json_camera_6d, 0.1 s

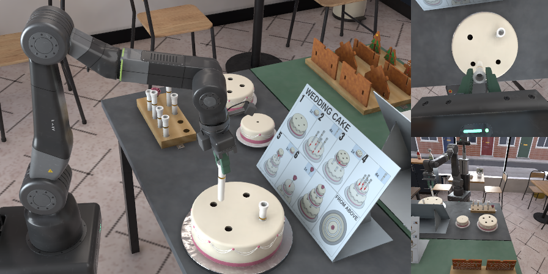R 43 68 1406, 15 75 64, 38 56 -74, 24. Base. Camera 1913, 0 -80 -60
{"arm": {"position": [0.043, 0.068, 1.406], "rotation": [0.912, -0.358, 0.202, 0.382, 0.557, -0.737], "gripper": 0.024}, "base": [0.000, 0.000, 0.000]}

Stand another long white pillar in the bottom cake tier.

{"arm": {"position": [0.055, 0.102, 1.375], "rotation": [0.912, -0.357, 0.203, 0.381, 0.552, -0.742], "gripper": 0.019}, "base": [0.000, 0.000, 0.000]}
